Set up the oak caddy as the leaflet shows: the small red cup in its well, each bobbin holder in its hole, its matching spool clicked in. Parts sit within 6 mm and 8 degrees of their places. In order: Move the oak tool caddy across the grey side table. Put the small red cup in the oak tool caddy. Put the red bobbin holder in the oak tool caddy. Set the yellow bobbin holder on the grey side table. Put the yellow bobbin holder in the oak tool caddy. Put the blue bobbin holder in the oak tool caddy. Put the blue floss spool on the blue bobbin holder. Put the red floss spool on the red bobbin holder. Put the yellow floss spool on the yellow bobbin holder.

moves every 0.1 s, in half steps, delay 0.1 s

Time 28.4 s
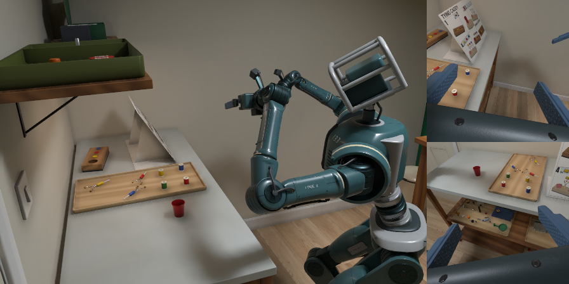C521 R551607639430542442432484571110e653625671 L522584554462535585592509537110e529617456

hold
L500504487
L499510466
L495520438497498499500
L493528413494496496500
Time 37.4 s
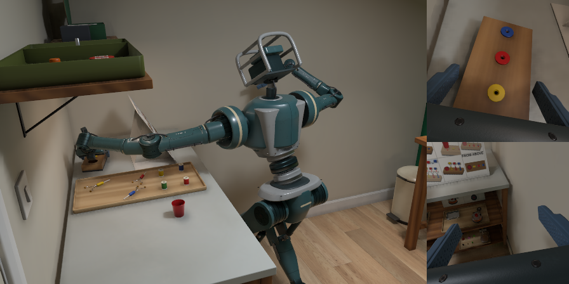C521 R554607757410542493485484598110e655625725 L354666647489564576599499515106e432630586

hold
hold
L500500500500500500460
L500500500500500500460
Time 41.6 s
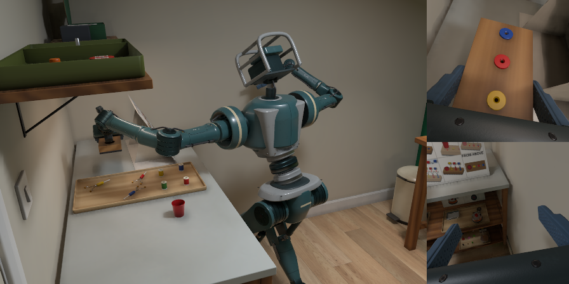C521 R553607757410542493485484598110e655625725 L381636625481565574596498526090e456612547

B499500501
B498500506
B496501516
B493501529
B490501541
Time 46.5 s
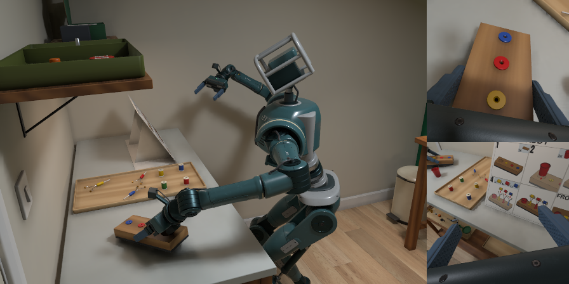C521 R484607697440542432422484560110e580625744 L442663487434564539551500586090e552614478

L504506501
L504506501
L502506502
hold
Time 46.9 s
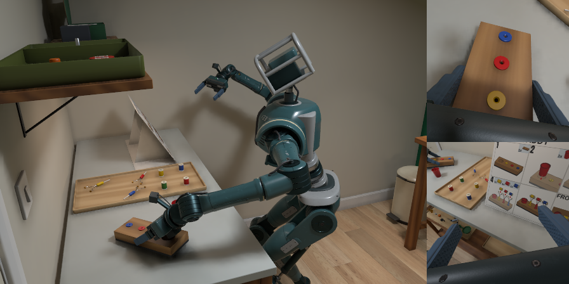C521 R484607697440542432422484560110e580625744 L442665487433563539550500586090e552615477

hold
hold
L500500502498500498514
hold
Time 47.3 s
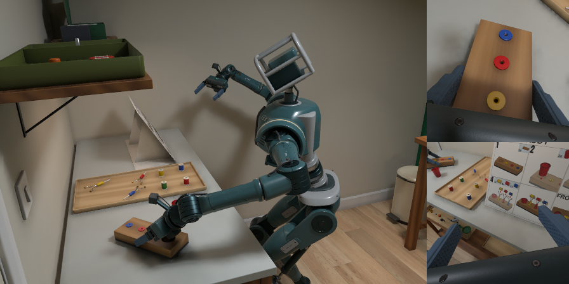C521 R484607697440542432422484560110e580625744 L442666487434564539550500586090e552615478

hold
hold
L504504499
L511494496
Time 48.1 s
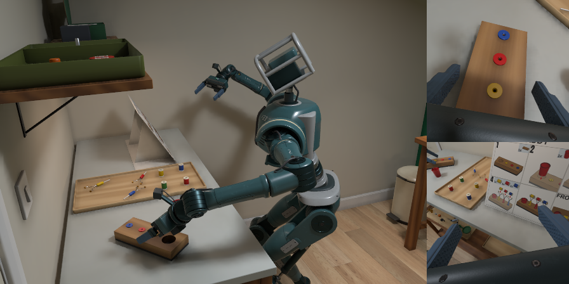C521 R484607697440542432422484560110e580625744 L447660485434564538550500586104e556613478

L528410485e529492503
L519404490
L513410494
L508428497
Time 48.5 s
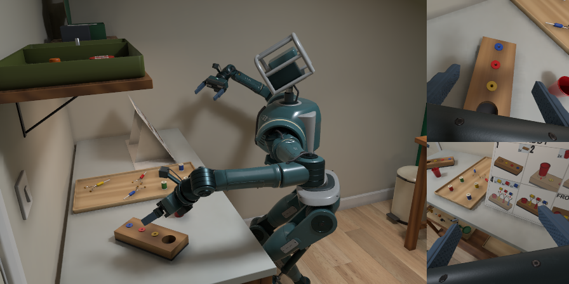C521 R484607697440542432422484560110e580625744 L453641482434564538550500586104e562611478

L504450497
L502476500
hold
hold
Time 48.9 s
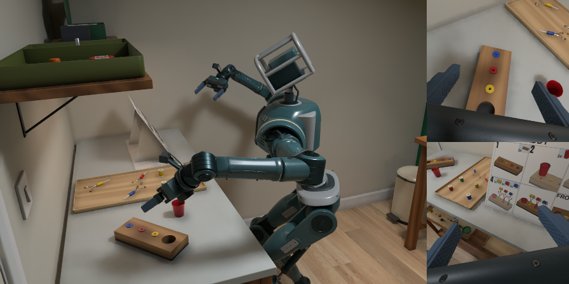C521 R484607697440542432422484560110e580625744 L454632481434565538550500586104e562609478

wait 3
L498502498
L497504496
hold
hold
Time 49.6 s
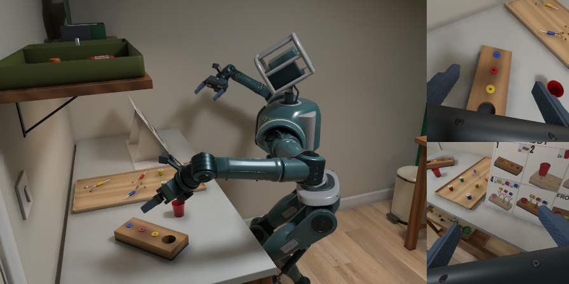C521 R484607697440542432422484560110e580625744 L453633481434564538550500586104e562609478

L501500504500500500472
L508502521500500498500
L516504544497500492500
L527504570489498484500
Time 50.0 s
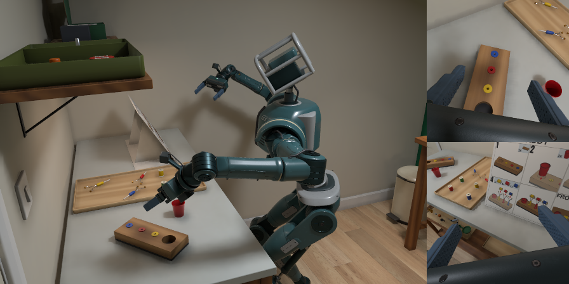C521 R484607697440542432422484560110e580625744 L454633484435565538550500586086e562609478

L535506589485498474500
L539506601482498469500
L537510601482496467500e481470506
L534518597481496465500e464478503
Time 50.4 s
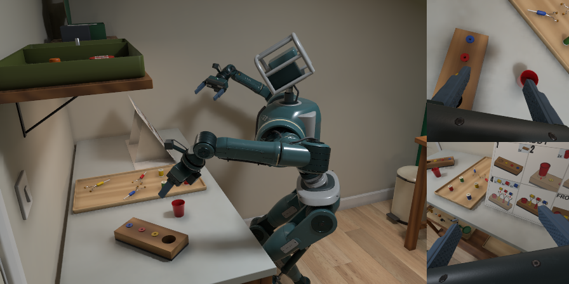C521 R484607697440542432422484560110e580625744 L462634502448580529549501587076e565602480

L530532594484498466500
L515558572487498472500
L500576547490498477500
L493572526
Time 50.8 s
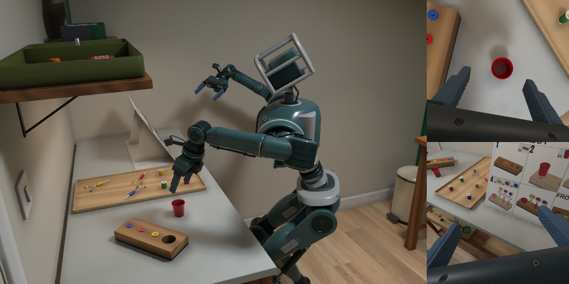C521 R484607697439542432422484560110e580625744 L467643519466593517547501588076e556599481

L492552512499500496500
L497528505
hold
hold
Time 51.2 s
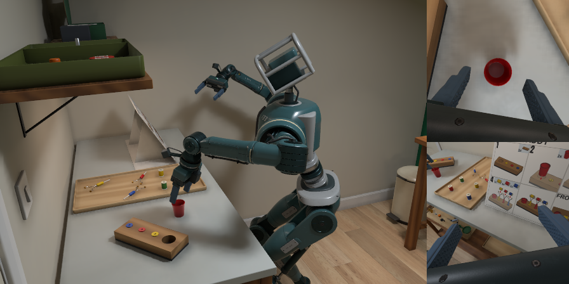C521 R484607697440542432422484560110e580625744 L466653522470594516547500588076e550601480

hold
hold
L496512501500500500486
L492526503
L491536506
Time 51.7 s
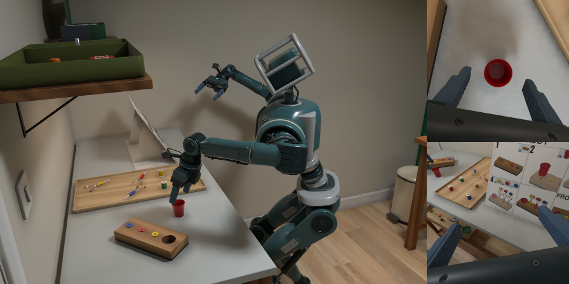C521 R484607697440542432422484560110e580625744 L465654522470594516547500588070e550601480

L491534506
L493528505
L492520503
L496512503
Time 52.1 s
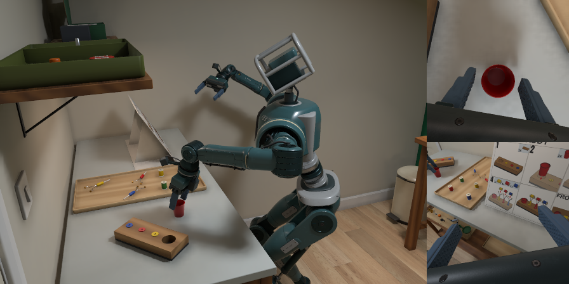C521 R484607697440542432422484560110e580625744 L463661523470594516547500588062e547603480

hold
hold
L500500500500500500460
L500500500500500500460
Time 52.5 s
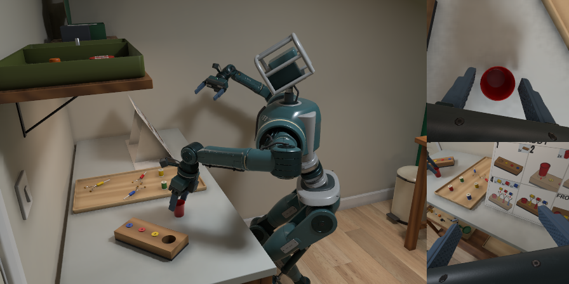C521 R484607697440542432422484560110e580625744 L463662523470594516547500588060e546604480

L500500500500500500460
L500500500500500500460
L500500500500500500490
L500500500500500500490
L500498500500500500490
L500490500
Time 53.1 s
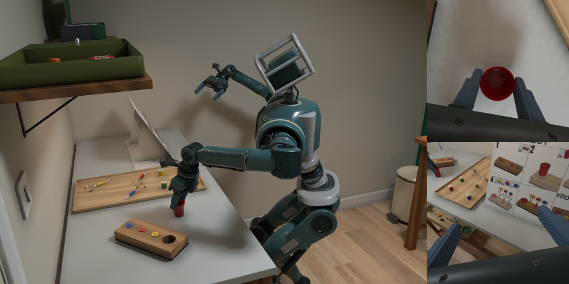C521 R484607697440542432422484560110e580625744 L463662523470594516547500588045e546604480

L500478500
L500462500
L500452500
L500456500
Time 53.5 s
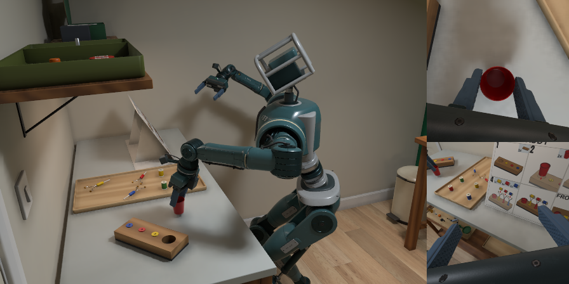C521 R484607697440542432422484560110e580625744 L463658523470594516547500588045e547604480

L500470500
L500484500
hold
hold
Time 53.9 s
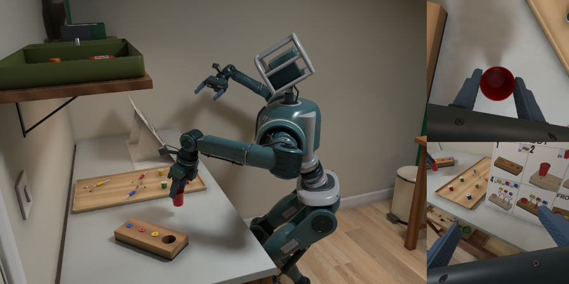C521 R484607697440542432422484560110e580625744 L463651523470594516547500588045e546604480

hold
L502478498
L502454491
L510436466
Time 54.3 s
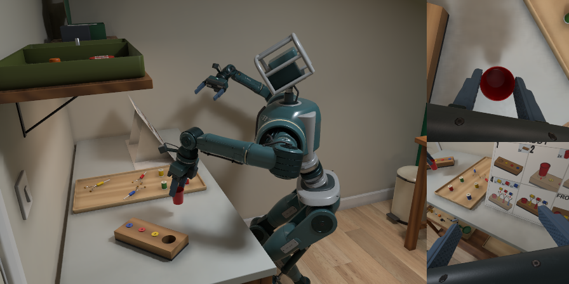C521 R484607697440542432422484560110e580625744 L463648523470594516547500588045e547604480

L517438436e535480502
L524458410e553478502
L527482395
L528498389
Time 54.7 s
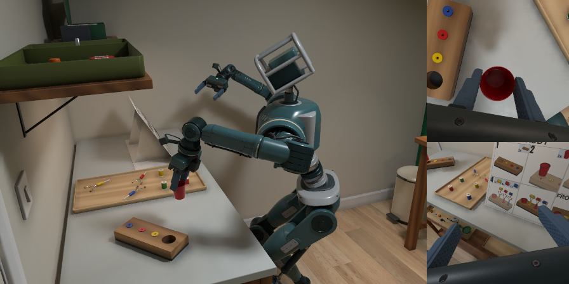C521 R484607697440542432422484560110e580625744 L467637508469594516547500588045e553600480

L530500389
L528502389
L527504391
L516520401
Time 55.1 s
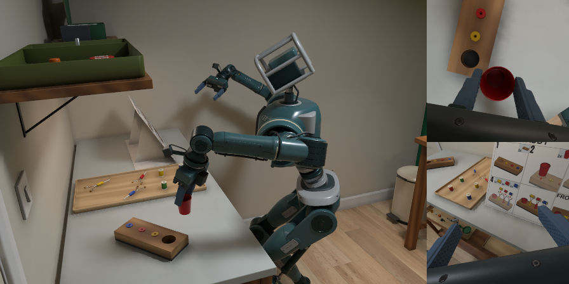C521 R484607697440542432422484560110e580625744 L473637485469594517547500588045e563598481

L505534416
L489542451
L481540485
L486526503
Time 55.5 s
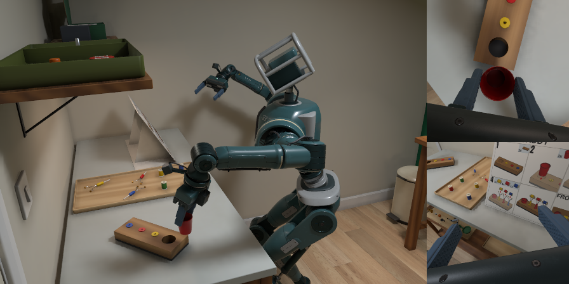C521 R484607697440542432422484560110e580625744 L473644471470594517547499588045e562600480

L494508503
hold
hold
L485504509
L470510516
